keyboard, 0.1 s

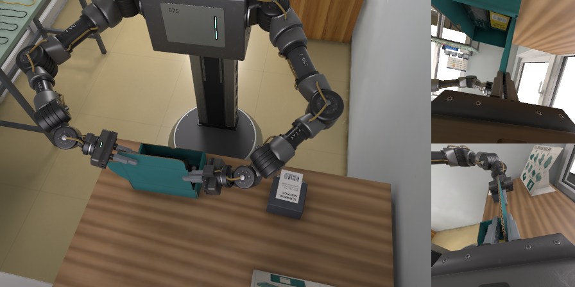R -301 982 556, 92 34 -18, -19 0 -98, 16. L -142 1056 525, -92 34 19, -20 0 -98, 4. Base. Camera 1239, -4 85 52, 100 5 0

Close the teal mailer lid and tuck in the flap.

R> x16 L> x4
